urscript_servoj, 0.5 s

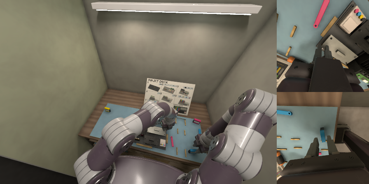R joints 29 44 -2 138 0 1 -129, 305 -325 98, 0 0 -100, -99 -16 0, 30. L joints -41 51 34 55 0 40 -115, 430 -128 53, 0 1 -100, -41 91 1, 13. Torso joints 819. Base. Camera 23 12 838, 70 13 -70, 18 -98 0
servoj([0.5062, 0.7594, -0.0310, 2.4039, 0.0071, 0.0095, -2.2450]) # right
rq_move(175) # right
servoj([-0.7105, 0.8901, 0.5947, 0.9560, -0.0051, 0.7028, -2.0044]) # left
rq_move(220) # left
set_torso([0.819])
set_base([0.000, 0.000, 0.0000])

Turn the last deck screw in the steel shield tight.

servoj([-0.7107, 0.8933, 0.5860, 0.9628, -0.0070, 0.6996, -0.8981]) # left
